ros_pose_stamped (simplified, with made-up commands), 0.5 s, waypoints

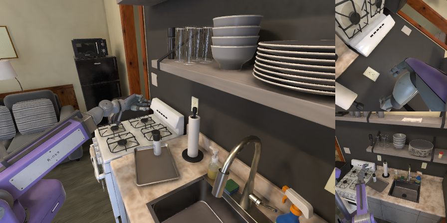R 481 551 329, 99 2 -11, -1 100 2, 65, tips 15 7 122, 24 88 123, 6 87 123, -9 31 78, -18 32 70. Camera 620 -316 689, -3 91 -42, 100 2 -2
pose: {position: {x: 0.4806, y: 0.5512, z: 0.3294}, orientation: {x: 0.003, y: 0.746, z: 0.013, w: 0.666}}
gripper: {position: 0.0650}
thumb: {thumb_x: 0.0150, thumb_y: 0.0074, thumb_z: 0.1222}
index: {index_x: 0.0240, index_y: 0.0877, index_z: 0.1231}
middle: {middle_x: 0.0059, middle_y: 0.0872, middle_z: 0.1231}
ring: {ring_x: -0.0090, ring_y: 0.0310, ring_z: 0.0784}
little: {little_x: -0.0184, little_y: 0.0319, little_z: 0.0703}

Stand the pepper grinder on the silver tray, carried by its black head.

pose: {position: {x: 0.4598, y: 0.5780, z: 0.5294}, orientation: {x: -0.035, y: 0.724, z: 0.068, w: 0.686}}
gripper: {position: 0.0647}
thumb: {thumb_x: 0.0151, thumb_y: 0.0077, thumb_z: 0.1222}
index: {index_x: 0.0240, index_y: 0.0879, index_z: 0.1232}
middle: {middle_x: 0.0059, middle_y: 0.0870, middle_z: 0.1231}
ring: {ring_x: -0.0087, ring_y: 0.0307, ring_z: 0.0772}
little: {little_x: -0.0179, little_y: 0.0323, little_z: 0.0704}
